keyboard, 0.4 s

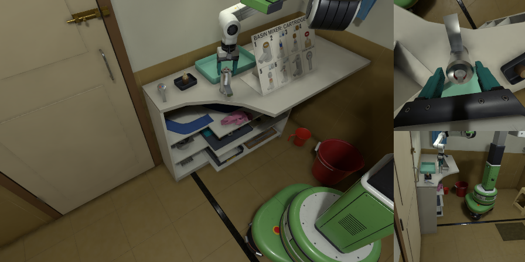R 120 664 936, -1 100 0, -99 -1 -12, 66. Base. Camera 1587, -3 77 64, 100 4 0

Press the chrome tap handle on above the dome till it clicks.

> a24 r51 s4 i1
